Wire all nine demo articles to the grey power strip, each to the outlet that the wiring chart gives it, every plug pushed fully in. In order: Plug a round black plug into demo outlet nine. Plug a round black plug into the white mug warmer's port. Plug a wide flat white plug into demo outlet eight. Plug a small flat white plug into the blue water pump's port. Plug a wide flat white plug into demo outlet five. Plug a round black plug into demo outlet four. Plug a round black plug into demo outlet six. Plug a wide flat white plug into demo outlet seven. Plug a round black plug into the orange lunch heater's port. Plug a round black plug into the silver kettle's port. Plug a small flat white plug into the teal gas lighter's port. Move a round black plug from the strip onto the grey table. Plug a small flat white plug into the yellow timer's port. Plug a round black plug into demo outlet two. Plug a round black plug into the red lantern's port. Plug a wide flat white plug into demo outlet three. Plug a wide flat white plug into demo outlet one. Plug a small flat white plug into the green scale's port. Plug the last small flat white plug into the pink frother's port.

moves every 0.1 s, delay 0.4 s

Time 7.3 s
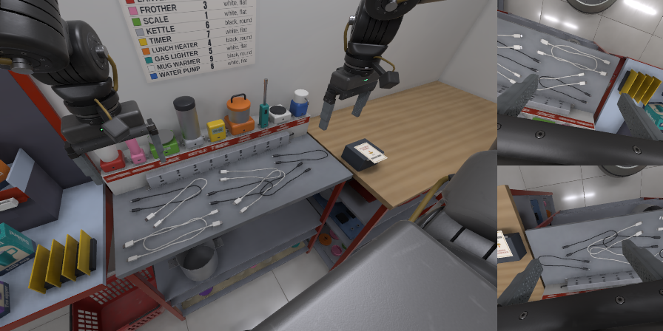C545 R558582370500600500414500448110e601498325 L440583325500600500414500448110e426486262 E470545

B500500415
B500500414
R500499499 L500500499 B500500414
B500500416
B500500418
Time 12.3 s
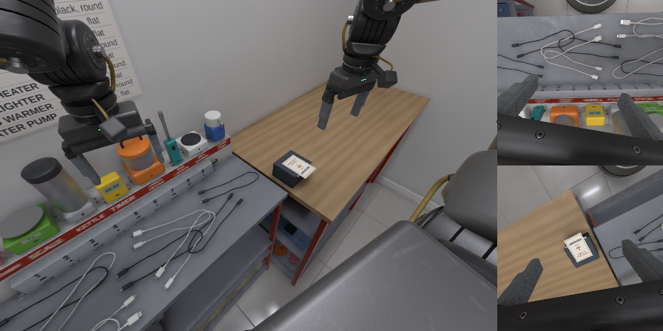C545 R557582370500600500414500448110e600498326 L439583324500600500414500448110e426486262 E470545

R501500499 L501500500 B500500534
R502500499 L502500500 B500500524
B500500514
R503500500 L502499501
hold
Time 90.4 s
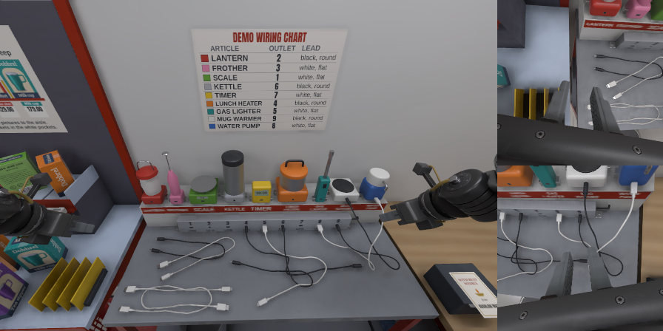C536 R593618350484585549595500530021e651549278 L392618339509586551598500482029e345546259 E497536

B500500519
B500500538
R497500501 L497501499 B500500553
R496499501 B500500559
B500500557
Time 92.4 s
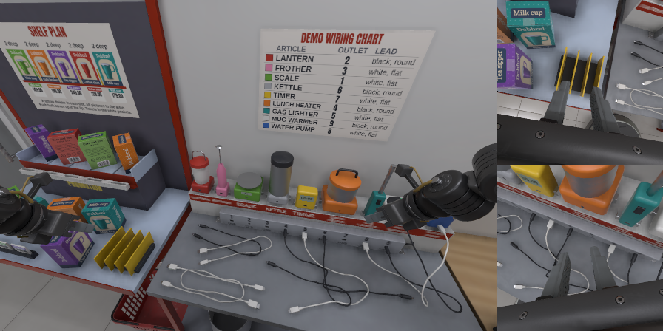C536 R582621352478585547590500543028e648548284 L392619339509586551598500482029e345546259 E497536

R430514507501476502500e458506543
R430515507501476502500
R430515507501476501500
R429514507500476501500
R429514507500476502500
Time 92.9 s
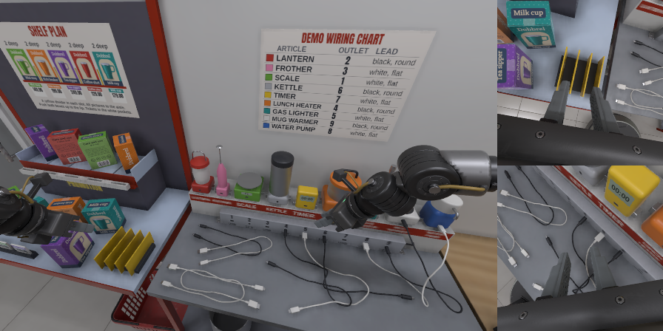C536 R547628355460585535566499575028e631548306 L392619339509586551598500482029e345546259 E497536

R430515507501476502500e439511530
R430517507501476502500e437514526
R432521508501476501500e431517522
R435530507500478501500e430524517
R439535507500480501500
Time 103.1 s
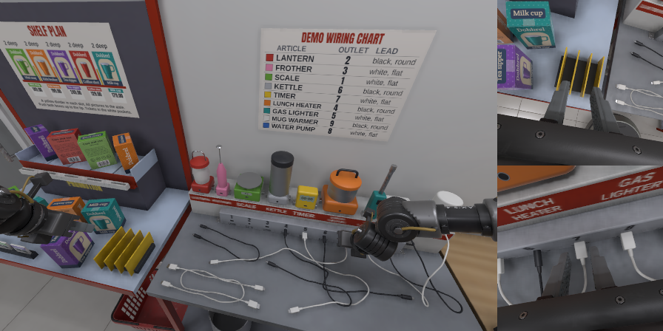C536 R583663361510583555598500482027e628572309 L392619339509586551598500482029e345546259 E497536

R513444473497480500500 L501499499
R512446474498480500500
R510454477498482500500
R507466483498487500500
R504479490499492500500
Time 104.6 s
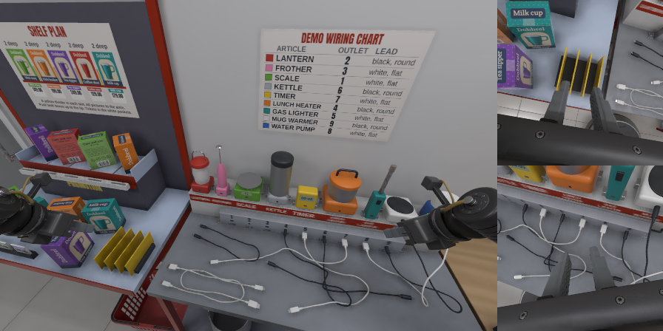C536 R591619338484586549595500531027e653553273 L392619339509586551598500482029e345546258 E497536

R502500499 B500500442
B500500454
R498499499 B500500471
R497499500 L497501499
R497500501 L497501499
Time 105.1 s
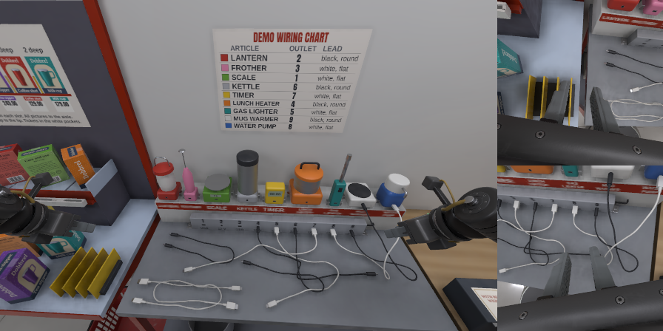C536 R591619338484586549595500530027e652553276 L392619339509586551598500482029e344546255 E497536

R498500501
hold
hold
R499503501500506500496
R496507502500512500500
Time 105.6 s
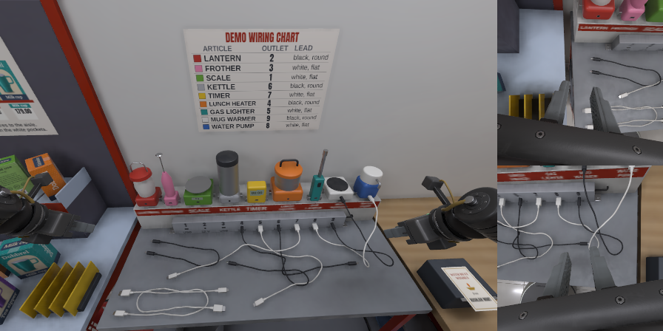C536 R591619338484586549595500531027e654553272 L392619339509586551598500482029e346546259 E497536

R492512504501520500500
R490515505501526500500
R488517506501531500500e456474568
R488518507501533500500e437459576
R489517507502534499500e418455578
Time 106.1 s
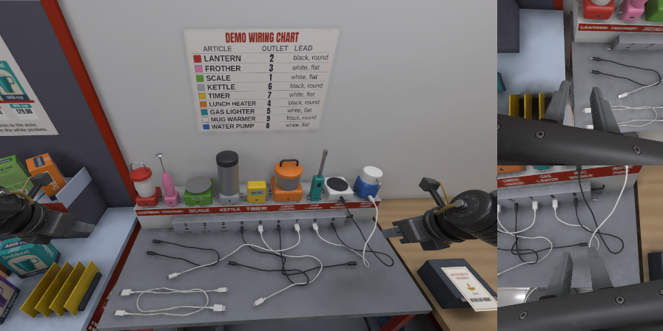C536 R590621339489586550598500520023e652552276 L392619339509586551598500482029e345546259 E497536

R490517506502535499500e410463569
R490517506501535499500e407476557
R490518506501535499500
R489518506501535499500
R489519505501535499500e436505525
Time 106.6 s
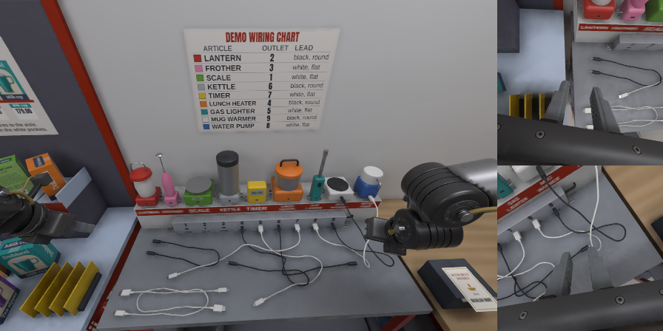C536 R585629342517585551595500468023e628539307 L392619339509586551598500482029e345546259 E497536

R489519506500534499500e444507518
R489518506500534499500
R489518505500533499500
R490516505501530499500
R493513504501524499500
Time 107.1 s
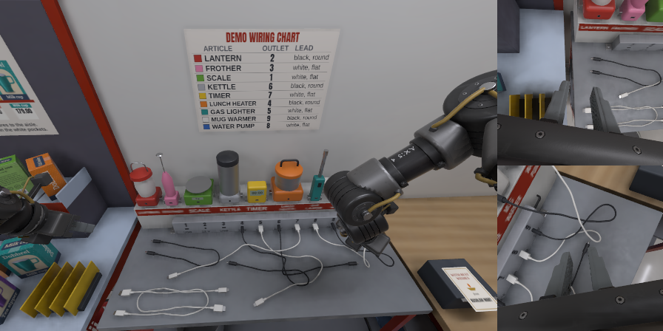C536 R579639345544583534561500421023e590535327 L392619339509586551598500482029e345546259 E497536

R495509503500517499500e483510504
R498505502500509500500e489501501
R499502501500503500500
hold
R500499499
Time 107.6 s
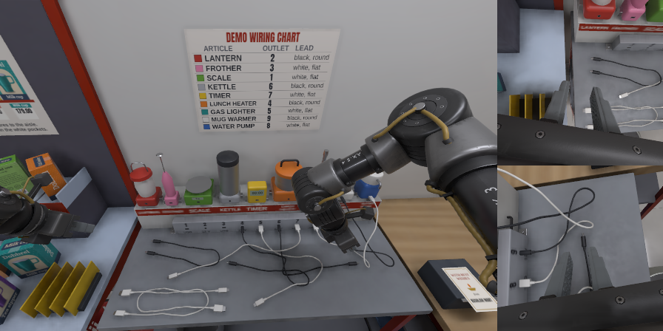C536 R575646347556582509516500401023e574543332 L392619339509586551598500482029e345546259 E497536

hold
R506500500
R515501501
R525507502500501500500
R532517503
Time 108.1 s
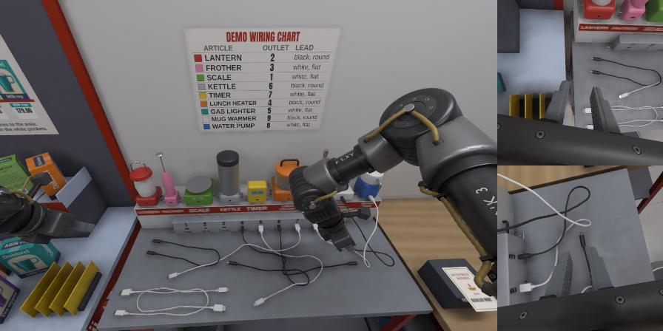C536 R574647348557582506510500401023e571543333 L392619339509586551598500482029e345546259 E497536

R528530503500501500500
R516541502
R504546501
R499545500e498543502 Le500499500
R499536500e501537500
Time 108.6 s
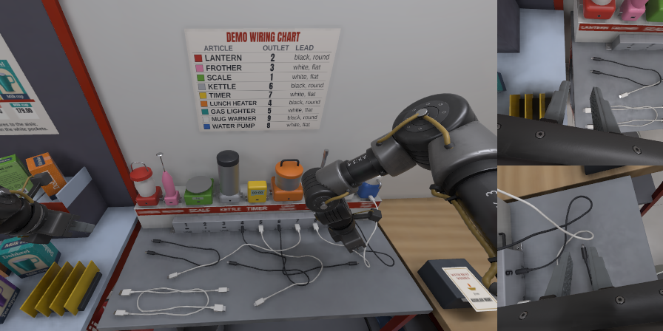C536 R584651349557582505510500400023e578545332 L392619339510586551598500482029e346546259 E497536

R500525499e501524499
R501516499
R500512500
R499510500e501511499
hold
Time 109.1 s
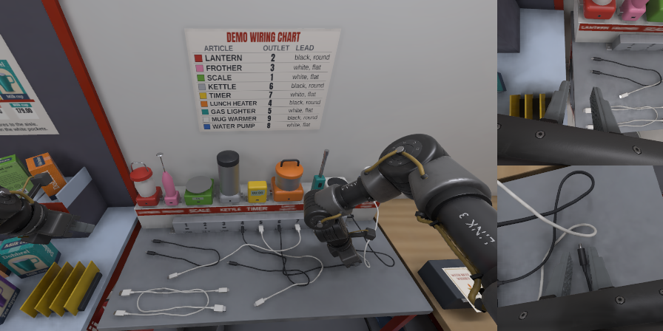C536 R587671349557582505509500400023e579564333 L392619339510586551598500482029e346546259 E497536

hold
hold
R501500499500500500477
hold
hold
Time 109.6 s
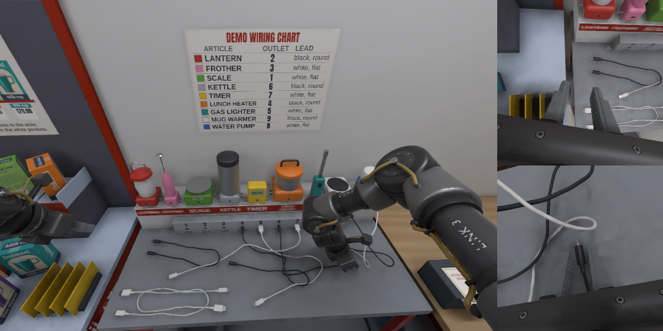C536 R586676349557582505509500400023e579570333 L392619339509586551598500482029e346546259 E497536

hold
hold
hold
hold
hold
R501499500
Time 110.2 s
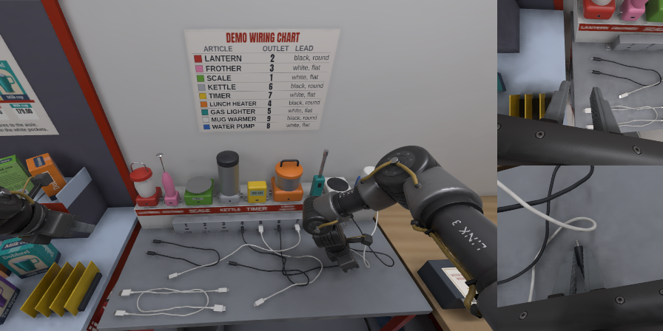C536 R586676349557582505509500400011e579570333 L392619339509586551598500482029e345546259 E497536

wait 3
R500488499
R498474501500499500500
R489457506500492500500
R478449512500483500500
R466450518500473500500
R458458522500467500500e480460499
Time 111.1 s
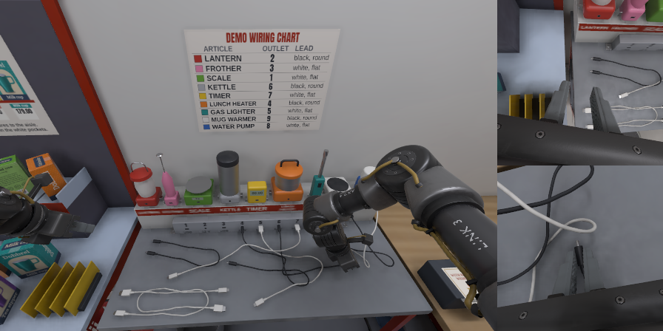C536 R587675349557582505509500400011e579569333 L392619339509586551598500482029e345546259 E497536

R454468524500463500500
R455474524500463500500
R457479523500462500500
R459484522500462500500
R459489522500462500500e517497498
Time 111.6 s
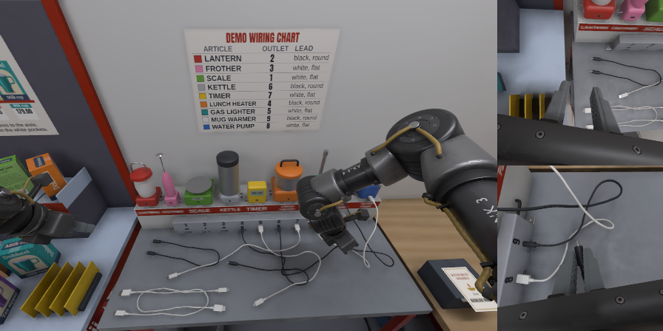C536 R575653355552582524541500409011e576550333 L392619339509586551598500482029e345546259 E497536

R460491522500463501500e531509498
R462495521500463501500e541519497
R465496520501465501500e538520496
R473497516501472501500
R480498511501480501500
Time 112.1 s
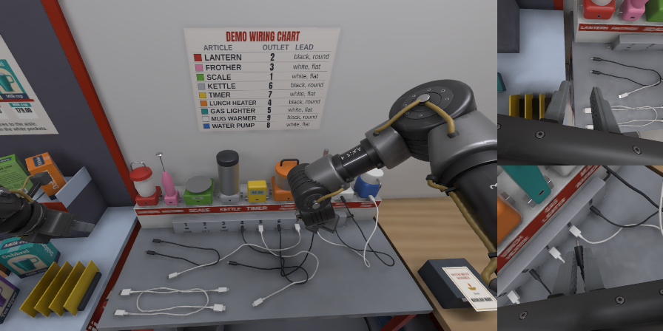C536 R553642366528582550588499452010e574540332 L392618339510586551598500482029e346546259 E497536

R489499506500489501500
hold
hold
R501501500500500500500
hold
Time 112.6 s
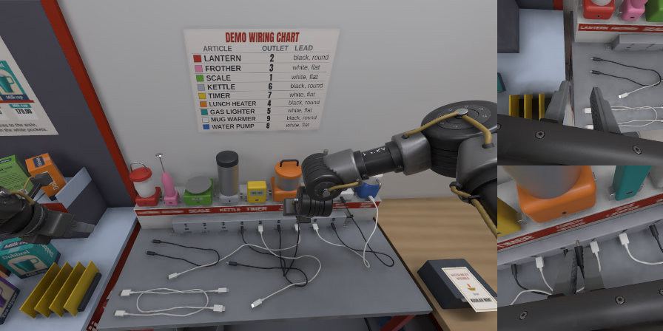C536 R537641374499582558600500502010e588547331 L392619339509586551598500482029e345546259 E497536

R500502505
R500506515
R499508523
R499507525
R499504521
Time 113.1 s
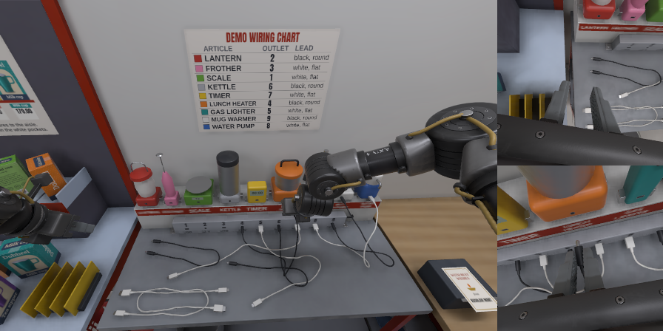C536 R536641375497582557600500506010e589548330 L392619339509586551598500482029e345546259 E497536

R500502516
R500500511
R499499509
R499499508
R501499510
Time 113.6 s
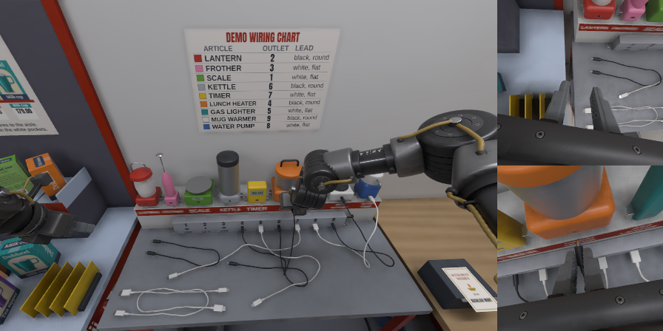C536 R536644384497582557600500506010e588551331 L392619339509586551598500482029e345546259 E497536

R501499512
R501499514
R501499514
hold
R501499510
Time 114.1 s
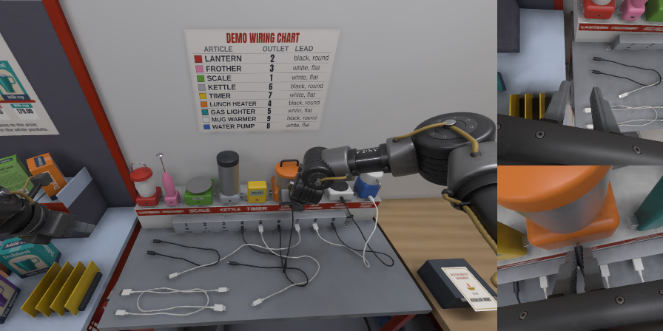C536 R535644389496583556600500506011e587552332 L392619339509586551598500482029e346546259 E497536

hold
hold
R501500505501500500500
R501500500500500500511
hold
R501500500
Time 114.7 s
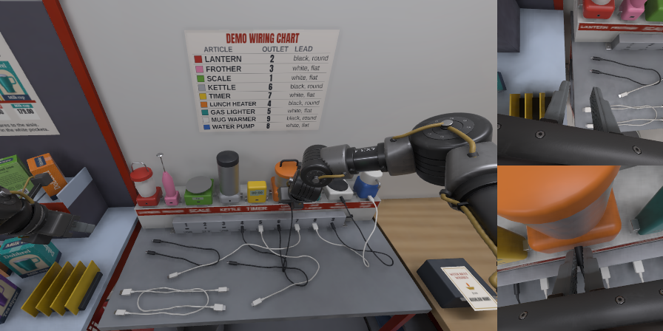C536 R535644391496583555600500506010e586553333 L392619339509586551598500482029e345546260 E497536

hold
R501499497
R501494490e502493499
R501489479500499500500e505485497
R495484464500494500500e512481494
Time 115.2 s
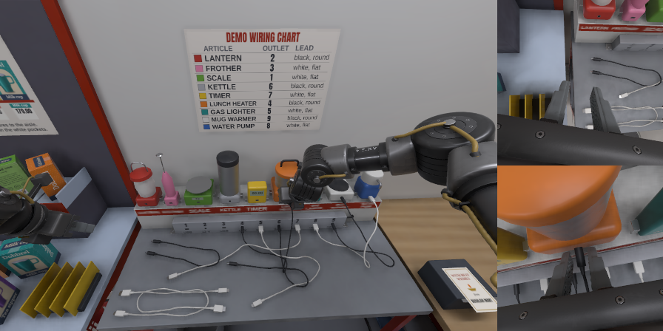C536 R535644389496583555600500506021e587552331 L392619339509586551598500482029e345546259 E497536

R489484452500487500500
R480491452500477500500
R472502457500470500500
R467509463500466500500
R465510466500464501500
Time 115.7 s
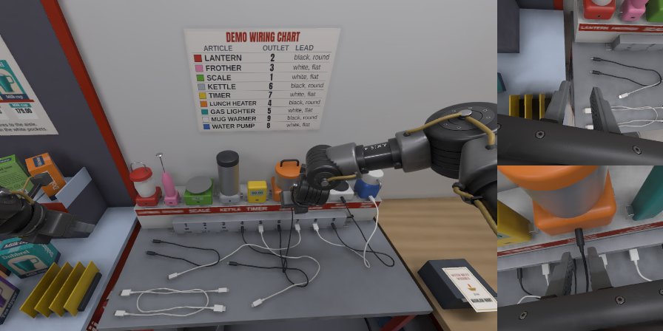C536 R534639379493583555599500512021e589548330 L392619339510586551598500482029e346546258 E497536

R465510470500464501500e512513497
R466510473500464501500
R465509476500463501500
R465509479500464501500
R465509483500465502500
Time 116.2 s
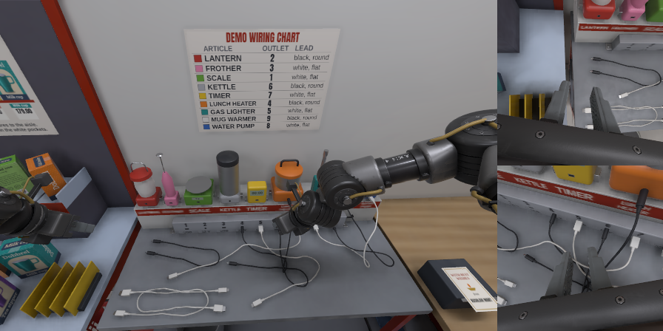C536 R522640361470583547584499555021e597550328 L392619339509586551598500482029e345546259 E497536

R468509485500467501500
R475506489500474501500e483503506
R482504492500481501500e484501505
R491502496500490501500
hold
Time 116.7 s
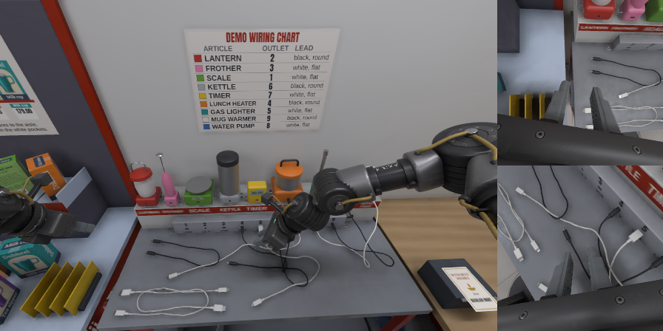C536 R504645349446582518533500595021e596556329 L392619339509586551598500482029e345546259 E497536

R500500500
hold
hold
R490501501
R479503502
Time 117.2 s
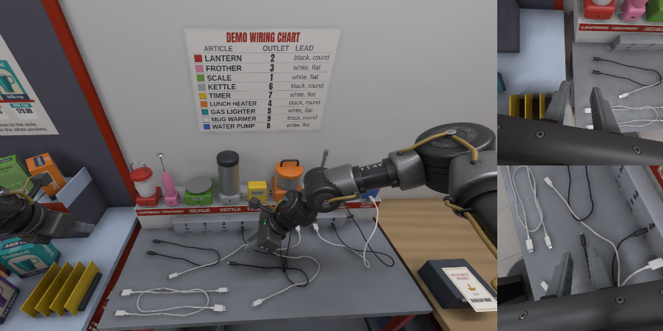C536 R498647346443582506510500599021e590557331 L392619339509586551598500482029e346546259 E497536

R470511504
R469522504
R478536503
R491544501
R500546500
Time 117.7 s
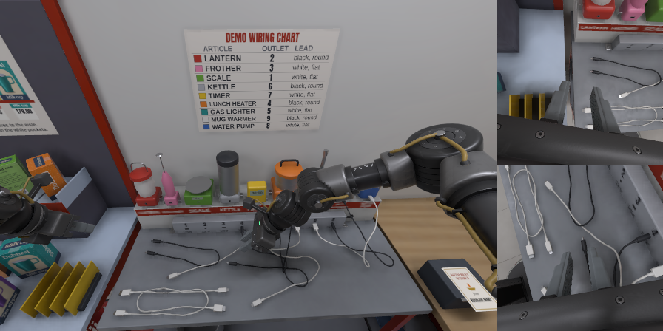C536 R492648347443582506510500599021e586558332 L392619339509586551598500482029e345546259 E497536

R502542500e491529498
R501531500e493519498
R501521499e496515498
R500513500
R501512499
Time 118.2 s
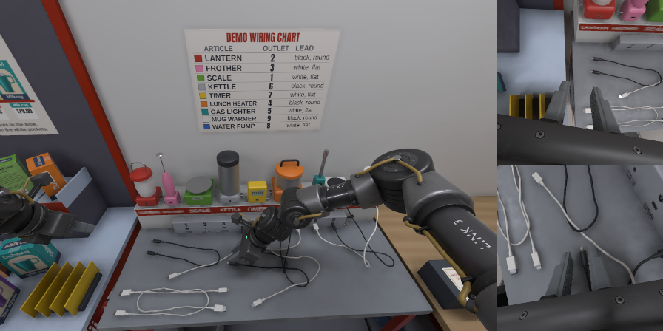C536 R485666348443582506510500599021e576572333 L392619339509586551598500482029e345546259 E497536

R501507500
hold
hold
R499499500500500500478
hold
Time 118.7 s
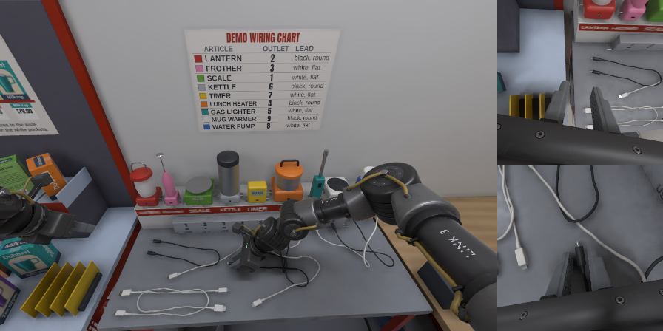C536 R486676348443582506510500599021e574579332 L392619339509586551598500482029e346546259 E497536

R500500500
hold
hold
hold
R501490500
R500477501500501499500
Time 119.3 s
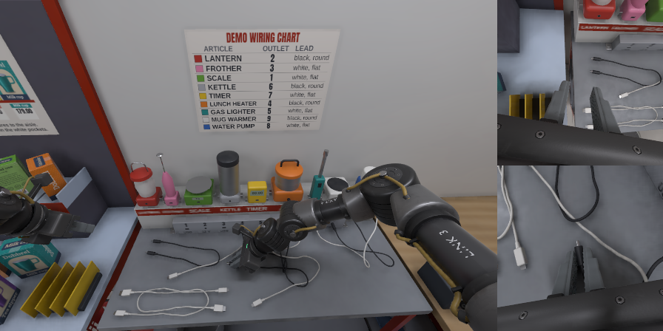C536 R485676348443582506510500599010e573580332 L392619339509586551598500482029e346546259 E497536

R499458505500507500500
R498448508500514500500
R498448514500524500500
R497457517500530500500e494470503
R496466520500534500500
R496472521500535499500
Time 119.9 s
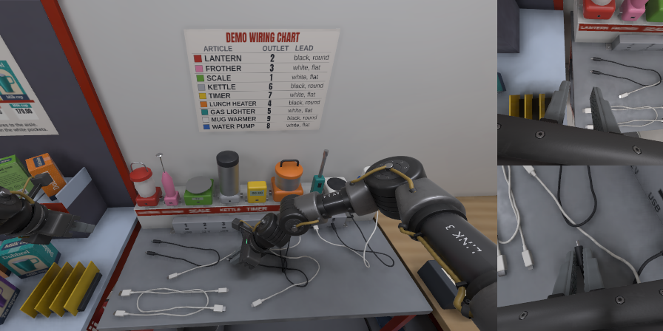C536 R485671348443582507512500599010e575574333 L392619339509586551598500482029e345546259 E497536

R496478521500535499500
R496483521501535499500
R496488521501536500500
R497492521500536500500
R497495521500535499500
